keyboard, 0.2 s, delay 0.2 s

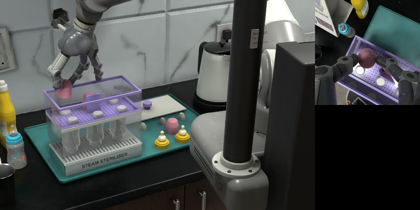R -259 608 1390, -35 93 13, 58 11 80, 33, tips 0 -30 176, 30 110 168, 0 27 178, -30 111 168. Base. Camera 874, 0 44 90, 100 -1 0

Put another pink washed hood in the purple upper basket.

> f13 s1 x15
